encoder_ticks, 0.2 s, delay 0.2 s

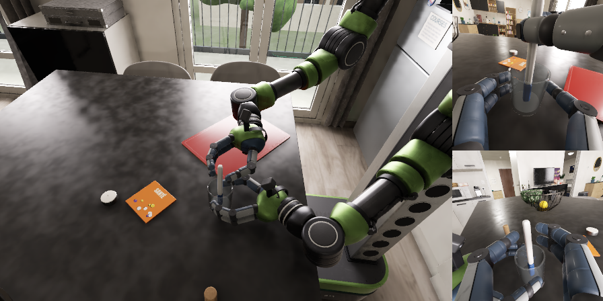R joints -34 21 58 89 -69 -6, 527 293 999, 44 89 -11, 90 -44 0, 27, tips 0 -23 146, 12 21 146, -12 21 146. L joints 38 -8 84 83 -87 -8, 525 301 923, 97 -18 -17, -18 -98 0, 54, tips 0 36 146, 12 -34 147, -12 -34 147. Torso joints 719. Camera 488 632 1399, 7 -71 -70, -99 -11 2
1656,2288,2708,3062,1260,1979,27,0,-23,146,12,21,146,-12,21,146,2483,1952,3002,2992,1057,1957,54,0,36,146,12,-34,147,-12,-34,147,719

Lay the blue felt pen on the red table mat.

1656,2288,2709,3062,1260,1980,11,0,-13,146,12,14,147,-12,14,147,2483,1952,3002,2992,1056,1957,37,0,23,143,12,-26,145,-12,-26,145,719
